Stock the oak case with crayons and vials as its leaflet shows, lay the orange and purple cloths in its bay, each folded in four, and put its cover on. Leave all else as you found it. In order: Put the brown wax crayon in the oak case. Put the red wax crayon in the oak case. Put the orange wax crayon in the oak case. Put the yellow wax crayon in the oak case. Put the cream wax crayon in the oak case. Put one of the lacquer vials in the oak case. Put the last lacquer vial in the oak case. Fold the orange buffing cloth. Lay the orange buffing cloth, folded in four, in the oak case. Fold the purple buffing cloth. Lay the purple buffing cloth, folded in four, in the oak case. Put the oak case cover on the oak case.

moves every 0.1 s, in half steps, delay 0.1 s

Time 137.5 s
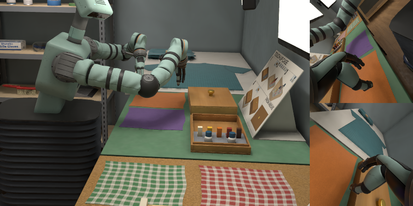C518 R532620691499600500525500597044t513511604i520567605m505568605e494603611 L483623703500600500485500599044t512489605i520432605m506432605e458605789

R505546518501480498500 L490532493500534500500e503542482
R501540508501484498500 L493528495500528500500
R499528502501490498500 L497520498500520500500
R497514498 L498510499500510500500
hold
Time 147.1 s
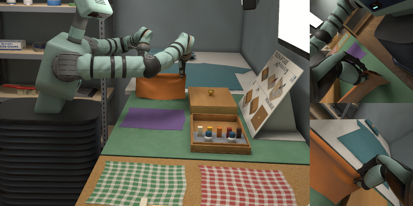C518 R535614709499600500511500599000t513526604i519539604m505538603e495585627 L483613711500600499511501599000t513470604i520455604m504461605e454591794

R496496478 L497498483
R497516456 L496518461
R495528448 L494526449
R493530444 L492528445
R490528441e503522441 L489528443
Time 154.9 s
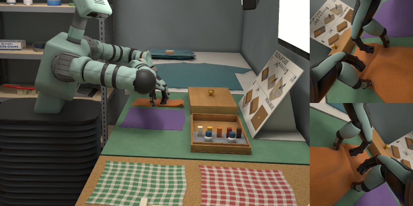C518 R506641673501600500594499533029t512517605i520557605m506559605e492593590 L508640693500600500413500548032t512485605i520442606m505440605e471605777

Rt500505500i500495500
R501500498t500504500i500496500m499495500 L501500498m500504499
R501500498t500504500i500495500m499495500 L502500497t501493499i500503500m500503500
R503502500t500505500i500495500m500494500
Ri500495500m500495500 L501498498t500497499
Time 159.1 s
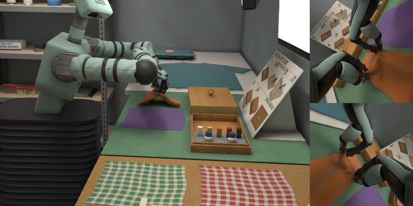C518 R508627673501600500594499533001t512530605i520542605m505545605e492583591 L509627692501600500412501548001t514470604i520456605m505456604e473596776

R498496499
hold
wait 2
R498478496500502500500 L499478502500498500500e501496498
R497456493500504500500 L499458504500496500500e504480498
R497436493500506500500 L498438506501494498500e506462499
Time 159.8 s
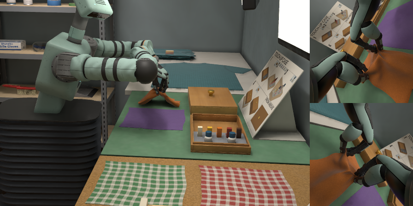C518 R508624673501600500595499532001t512530605i520542606m505545605e492580590 L510624692500600499412501547001t514470604i521456605m505456604e474593776

R497424493500508500500 L497424508501492498500i498506498
R497420493 L498418506500494500500
R496422495 L498422503t499492498m500503499
R498436496 L499438502
R497456498 L499454502i498508498
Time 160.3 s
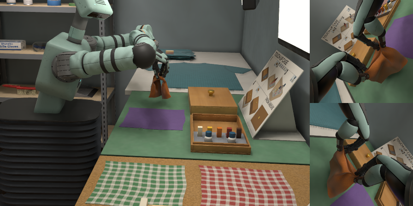C518 R508605672501600501596499528001t512530605i520542606m505545605e490566590 L509605693501600499410501544001t515469604i520454606m505456605e475579775

R498476499 L499474502t499492497m499504498
Li498509497m499505498
Lt499491497
hold
hold
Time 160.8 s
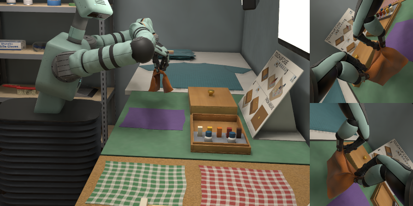C518 R508601672500600501596499528001t512530605i520542606m505545605e489564591 L510601693501600499410501544001t515469604i521455606m505457605e475577775

hold
hold
hold
hold
B500496500
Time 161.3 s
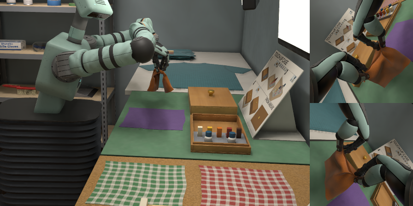C518 R508601672501600501596499528001t512530605i520542606m505545605e489564591 L509601693501600499410501544001t515469604i521455606m505457605e475577775

B499487501
B498476501
B497464501
B496454501
B496447501
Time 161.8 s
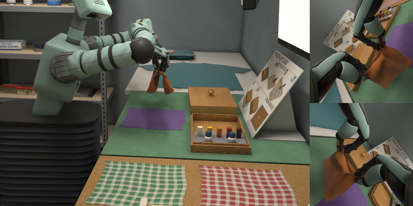C518 R508601663501600500596499528001t512530605i520542606m505545605e489564580 L509601685501600499410501543001t515469604i521455606m505457605e474577764

B495441501
B495437502
B495435502
B495437501
B495440501
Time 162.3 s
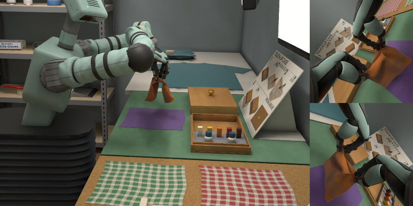C518 R507601627500600501596499529001t512530605i520542606m505545605e489564542 L508601648501600499410501543001t515469604i521455606m505457605e472577726

B496445502
B496452502
B497462501
B498473500
B499484500
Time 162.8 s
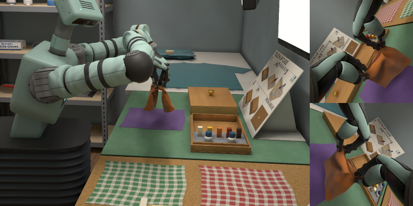C518 R506601602500600501596499529001t512530605i520542606m505545605e489564521 L508601623501600500409501542001t515469604i521455606m505457605e472577705

hold
hold
hold
hold
hold
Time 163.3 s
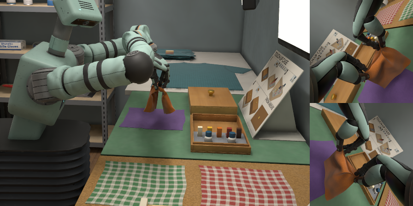C518 R506601599501600500596499529001t512530605i520542606m505545605e489564517 L508601621501600499409501542001t515469604i521455606m505457605e472577701

hold
hold
hold
R497496500 L497496500
R503498495 L503498495
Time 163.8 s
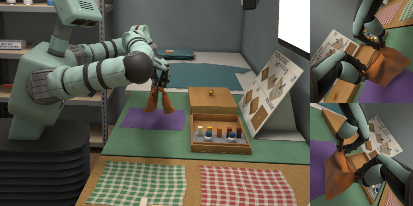C518 R506601599500600500596499529001t512530605i520542606m505545605e489564517 L508601620501600499409501542001t515469604i521455606m505457605e472577701

R520502485501500496500 L521502488501500496500
R540506474499500492500 L541506477500500493500
R559514465498500489500 L559512468500500490500
R570520463499500487500 L571518469499502487500
R570524471499502487500 L570524476500502486500
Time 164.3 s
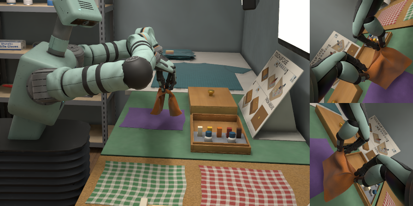C518 R515602595506600500595495529001t512530605i520542606m505545605e489568513 L516602616505600499409505542000t515469604i521455606m505457605e476580696

R565528480499502487500 L566528486500500486500
R562532488499500487500 L563532493498500486500
R562536492498500489500 L561534496499500487500
R561536494498500489500 L560534498500500490500
R559534493500500490500 L560532498500500490500
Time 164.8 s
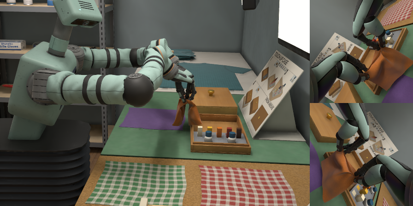C518 R535612590516599499595485529001t512530605i520542606m505545605e490581511 L537612611516599499411515543000t515469604i521455606m505457605e480592687

R557532491499500492500 L558532497500500490500
R556530493499500492500 L557530499500500490500
R558530494499500492500 L557530499499498492500
R556532493499500492500 L556530497499500492500
R555532495500500493500 L554532499500500490500
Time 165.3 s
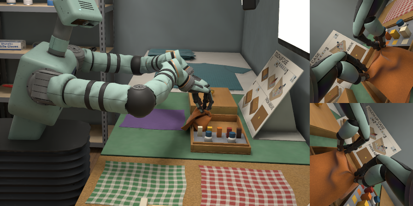C518 R550620588522598498594479529001t512530605i520542606m505546605e491588513 L552620610522598498412521542000t515469604i521455606m505457605e482598682

R553532494 L552532500
R546532493 L547532499500500500500
R541534494500500503500 L542532500502500504500
R538534495500500507500 L539532500501500506500
R538532495500500507500 L537532499501500506500
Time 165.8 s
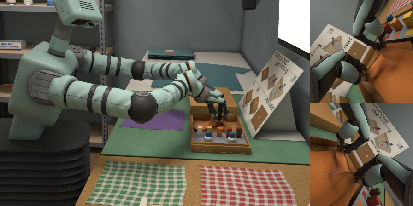C518 R564629587523597499593478529001t512530605i520542606m505546605e492594518 L566629609523597498412521543000t515469604i521455606m505457605e484601673

R533528494501500506500 L532528500501500506500
R523522494499500504500 L522520501502500504500
R510510497 L510508502
L500500503
hold
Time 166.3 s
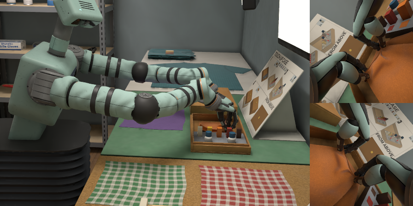C518 R572636587517598499594484529001t512530605i520542606m505545605e493596524 L574636608518598498411517543000t515469604i521455606m505457605e485601663

hold
L498498503500500500500
R497492498 L495490504
R491474499499500502500 L489472502502500501500
R482452497500500503500 L482450505500500503500
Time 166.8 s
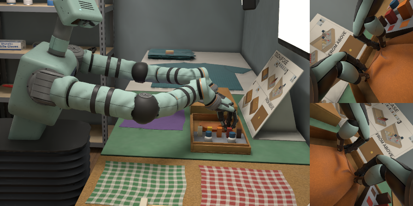C518 R572635587517598499594484529001t512530605i520542606m505545605e493595523 L573635608518598498411517543000t515469604i521455606m505457605e486600664

R474432499499500504500 L475432504499500504500
R468422500500500507500 L468422504500500507500
R461418500501500508500e500452493 L461416507501500508500
R456416501499500509500 L455418505503500510500
R453418501499500509500 L452416505502500511500
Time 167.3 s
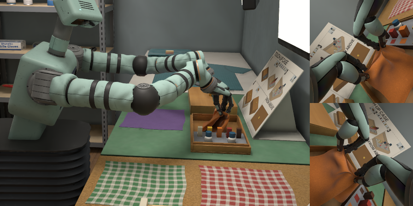C518 R564616587512599500595488529001t512530605i520542606m505545605e493583520 L566616609512599499410512543000t515469604i521455606m505457605e486591669

R446426501500500510500 L445426508500500510500
R432442503500500510500 L431442508501500508500
R422460504500500507500 L419460507501500508500e490476542
R412480504498500506500 L413478510
R409492504498500506500 L408492509501500506500
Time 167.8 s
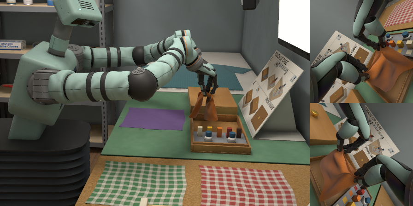C518 R546602589506600501596494529001t512530605i520542606m505545605e490574514 L548602610505600499410505543000t515469604i521455606m505457605e484584679

R408496506 L408496509501500506500
R409498504499500504500 L410498510501500506500
R413498502500500507500 L414498508501500506500
R424498503 L424498508501500506500
R442498503 L442498506
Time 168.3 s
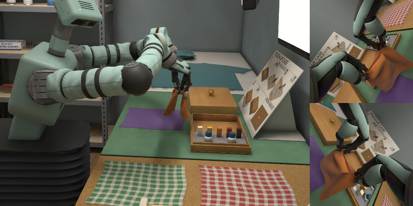C518 R522601590502600501596497528001t512530605i520542606m505545605e488568510 L524601612503600499409503542000t515469604i521455606m505457605e479580691

R460498501 L461498504
R480498498 L480498503
L493498503500500503500
R498498499499500502500
hold
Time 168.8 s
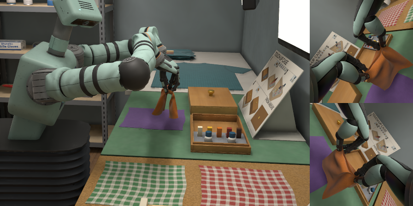C518 R516601591501600501596499528001t512530605i520542606m505545605e487567510 L517601613501600499409501542000t515469604i521455606m505457605e478579692

hold
R497498498
hold
hold
hold
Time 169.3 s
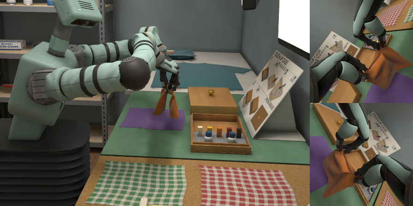C518 R516601591501600500596499528001t512530605i520542606m505545605e487566510 L517601613501600499409501542000t515469604i521455606m505457605e478579692

hold
hold
R507514500 L508514503
R518530503 L518530505
R529542503 L529540508
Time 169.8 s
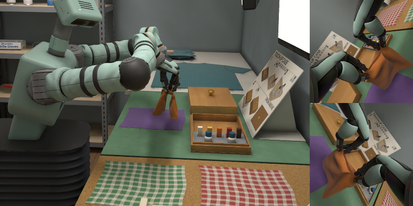C518 R517603591501600500596499528001t512530605i520542606m505545605e488569510 L518604613501600499409501542000t515469604i521455606m505457605e478581692

R535542503 L535540505
R540536499 L540536502
R542528495 L544528499
R546520493499500494500 L547518499500500493500
R551512494500500490500 L550512498500500490500
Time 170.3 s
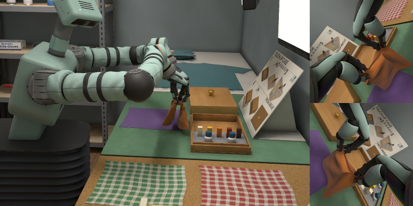C518 R527613592500600500596500528001t512530605i520542606m505545605e490576511 L528613613500600499409500542000t515469604i521455606m505457605e479588690

R552510495500500490500 L552508500501500488500
R551510494498500489500 L553510498499500487500
R549514493498500486500 L550514498499500487500
R549516496499500484500 L549516500500500486500
R548520495499500484500 L547518499500500483500
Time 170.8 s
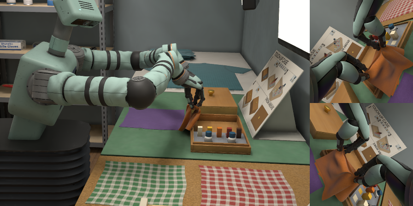C518 R543617591511599499595490529001t512530605i520542606m505545605e491583514 L544617612510599499410510543000t515469604i521455606m505457605e481594684

R546524493499500484500 L547522499499500484500
R545528495500500486500 L546526498499500487500
R545528495499500487500 L544528499499500487500
R543530494498500489500 L544530499499500487500
R543530494499500492500 L543530498500500490500
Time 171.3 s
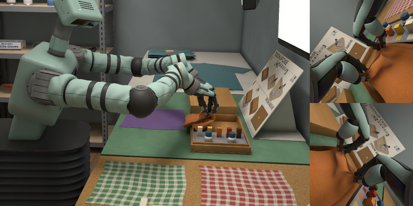C518 R556624590522597498593479529001t512530605i520542606m505545605e492590516 L558624611522598498412521543000t515469604i521455606m505457605e482601679

R541530494 L540528499501500496500
R538528495500500500500 L537528499502500501500
R538528495501500506500 L537526499500500503500
R535528495500500507500 L536526501501500506500
R531524495500500507500 L532524500500500507500
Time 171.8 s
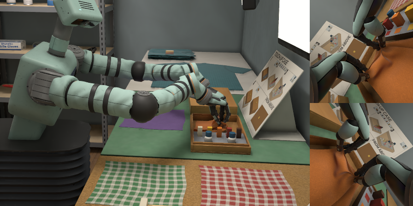C518 R567632589522598499594479528001t512530605i520542606m505545605e493594520 L568632610522597498412521543000t515469604i521455606m505457605e484602672

R525520496501500506500 L524518500501500506500
R514510498 L513508502
hold
hold
L496498502
